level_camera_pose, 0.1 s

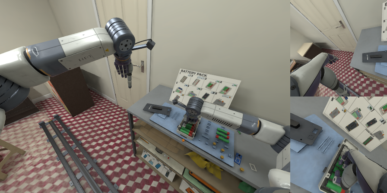R 265 527 413, -14 97 -18, 59 22 77, 9, tips 18 30 107, 18 64 108, 6 43 74, -10 40 66, -21 39 59. L -83 217 447, 0 100 0, 23 0 -97, 96, tips 15 12 123, 21 -106 124, 4 -106 125, -13 -107 122, -28 -104 102. Base. Camera 559, 0 58 81, 100 0 0
R566632353486597482559522577009t500500500i500500500m500500500r500500500l500500500 L479554362500600500523500403096t500500500i500500500m500500500r500500500l500500500 B500500500

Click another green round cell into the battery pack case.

R566631353485597481559524577012i498507503 L479555362500600500523500403096
